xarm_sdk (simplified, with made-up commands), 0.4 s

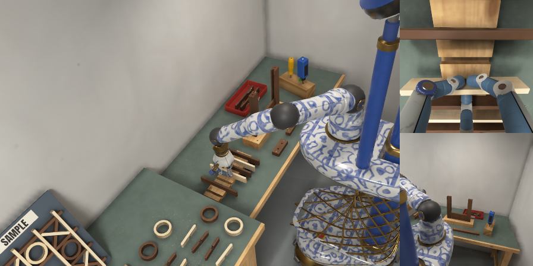R 465 319 40, 1 -7 -100, 86 -50 4, 9, tips 0 -12 146, 9 4 145, -14 9 147. Base. Camera -239 1208 1395, 49 -53 -69, -82 -55 -15
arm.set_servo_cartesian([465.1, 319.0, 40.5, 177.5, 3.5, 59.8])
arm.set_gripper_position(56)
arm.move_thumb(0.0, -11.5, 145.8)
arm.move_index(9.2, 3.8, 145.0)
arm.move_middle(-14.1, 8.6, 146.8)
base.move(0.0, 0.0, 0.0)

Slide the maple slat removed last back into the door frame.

arm.set_servo_cartesian([464.1, 310.2, 113.3, 177.6, 3.4, 61.8])
arm.set_gripper_position(0)
arm.move_thumb(0.0, -9.5, 144.8)
arm.move_index(7.2, 3.8, 144.0)
arm.move_middle(-9.1, 5.6, 144.8)
base.move(0.1, 0.1, 0.0)
